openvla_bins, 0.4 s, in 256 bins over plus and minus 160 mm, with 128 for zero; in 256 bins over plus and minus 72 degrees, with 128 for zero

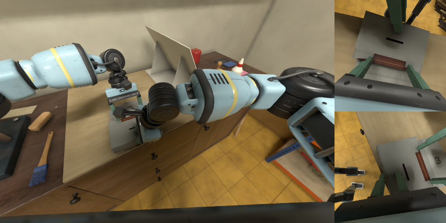R -109 89 409, -48 53 70, -30 -85 44, 29. L -160 9 480, 16 88 44, -90 32 -31, 94. Base. Head -2 48. Camera 418, 0 -67 -74

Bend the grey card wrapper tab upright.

128 128 128 128 128 128 66 110 87 156 138 73 102 75 128 128 128 128 128
